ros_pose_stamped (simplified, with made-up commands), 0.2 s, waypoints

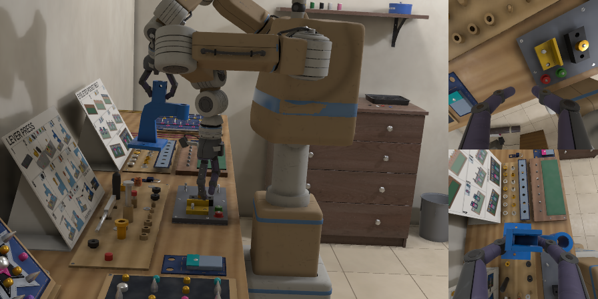R 403 -230 287, 1 -48 -88, -100 8 -6, 35, tips 0 -25 145, 0 26 146. L 235 142 95, -1 1 -100, -38 -92 0, 28, tips 0 23 146, 0 -22 147. Base. Camera 237 1543 562, -3 -97 -24, -100 1 5
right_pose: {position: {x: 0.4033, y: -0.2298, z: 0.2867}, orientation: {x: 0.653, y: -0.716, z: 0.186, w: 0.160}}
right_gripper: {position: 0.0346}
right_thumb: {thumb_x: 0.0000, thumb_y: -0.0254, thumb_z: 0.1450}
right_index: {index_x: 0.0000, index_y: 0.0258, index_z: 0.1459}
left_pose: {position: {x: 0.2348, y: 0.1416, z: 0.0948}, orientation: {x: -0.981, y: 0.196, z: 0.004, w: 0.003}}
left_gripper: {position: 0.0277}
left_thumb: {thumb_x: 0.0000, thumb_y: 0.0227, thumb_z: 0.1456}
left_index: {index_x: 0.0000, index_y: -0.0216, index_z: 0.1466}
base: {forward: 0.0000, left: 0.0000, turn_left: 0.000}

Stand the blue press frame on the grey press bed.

right_pose: {position: {x: 0.3752, y: -0.2137, z: 0.2926}, orientation: {x: 0.560, y: -0.793, z: 0.156, w: 0.184}}
right_gripper: {position: 0.0198}
right_thumb: {thumb_x: 0.0000, thumb_y: 0.0130, thumb_z: 0.1242}
right_index: {index_x: 0.0000, index_y: -0.0273, index_z: 0.1109}
left_pose: {position: {x: 0.2344, y: 0.1419, z: 0.0946}, orientation: {x: -0.981, y: 0.196, z: 0.004, w: 0.003}}
left_gripper: {position: 0.0278}
left_thumb: {thumb_x: 0.0000, thumb_y: 0.0224, thumb_z: 0.1456}
left_index: {index_x: 0.0000, index_y: -0.0217, index_z: 0.1466}
base: {forward: 0.0000, left: -0.0001, turn_left: 0.000}
